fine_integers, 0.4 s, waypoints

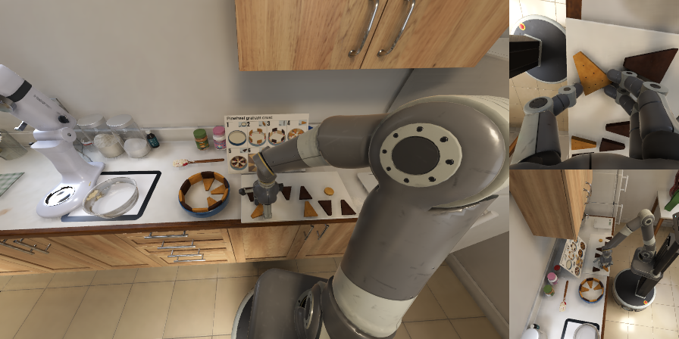R 406 200 36, 0 0 -100, 95 30 0, 37, tips 0 -32 176, 30 30 178, 0 28 178, -30 111 167. Base. Head 11 47. Camera 18 172 695, 67 13 -73, 18 -98 0
40622,20014,3634,18555,25298,9,3693,0,-3187,17553,3034,3018,17775,0,2836,17791,-3034,11102,16709,0,0,0,1860,8221

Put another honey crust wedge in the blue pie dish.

38722,22539,3625,10168,29739,-67,3299,0,-2944,17508,3034,2786,17732,0,2672,17740,-3034,11065,16733,-1,-3,5,1845,8215
